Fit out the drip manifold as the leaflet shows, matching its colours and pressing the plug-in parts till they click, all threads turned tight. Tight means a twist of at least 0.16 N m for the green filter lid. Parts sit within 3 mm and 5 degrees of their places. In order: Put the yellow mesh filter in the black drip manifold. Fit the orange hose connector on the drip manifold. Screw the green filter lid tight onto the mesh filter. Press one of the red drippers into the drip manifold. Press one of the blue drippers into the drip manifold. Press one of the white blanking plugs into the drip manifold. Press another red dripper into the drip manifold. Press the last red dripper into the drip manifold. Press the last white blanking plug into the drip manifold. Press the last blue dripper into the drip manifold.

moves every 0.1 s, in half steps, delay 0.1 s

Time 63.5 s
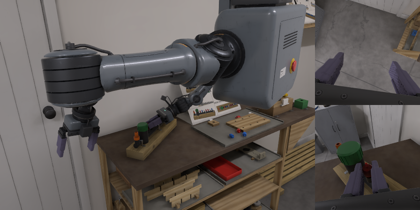C520 R479642561413534464461500592019e591563588 L425605441467594508574521564094e459524365

R504516500500498500500
R507522502
R507526502
R507526502
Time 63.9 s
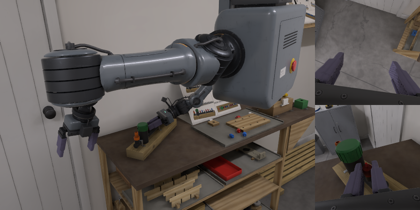C520 R479643561413531462460500592019e591564587 L425605441467594508574521564094e459524365

R507524502
R504514500e493492503
R502504499
R502502499
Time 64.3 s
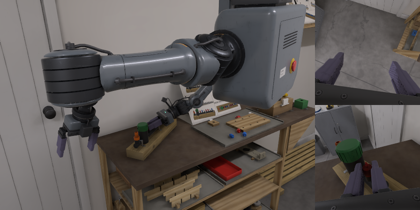C520 R479643561413533462460500592019e590563587 L425605441467594508574521564094e459524365

hold
hold
R502500499499500498510
R502500499499500498509
hold
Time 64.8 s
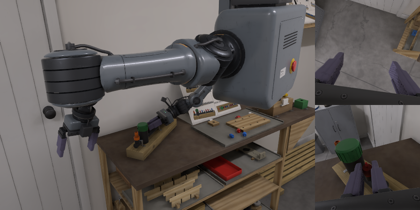C520 R479643561414534463461500592019e590563588 L425605441467594508574521564094e459524365

R502500499500500500500
hold
hold
hold
